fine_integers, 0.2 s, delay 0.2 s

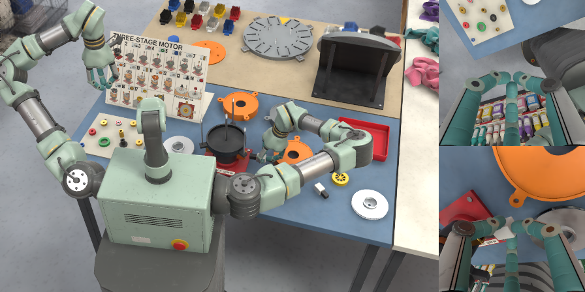R 455 -266 862, 4 26 -97, -93 -35 -13, 14, tips 0 -19 145, 6 4 141, -17 10 146. L 376 250 1218, 0 0 -100, 0 -100 0, 5, tips 0 11 147, 9 -5 146, -9 -5 146. Base. Camera -742 -261 2211, 67 9 -74, 13 -99 0
45490,-26576,86204,-23946,16344,1633,1434,0,-1866,14538,577,403,14085,-1720,984,14558,37575,25018,121780,31409,7,-33,505,0,1081,14651,898,-533,14614,-884,-532,14627,0,0,0

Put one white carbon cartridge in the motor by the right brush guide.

45811,-25000,85863,-24012,15812,2353,0,0,425,13247,-10,21,13701,379,-1514,12662,37562,25006,121789,31417,8,-33,528,0,1077,14655,924,-561,14630,-905,-557,14640,-6,6,-2
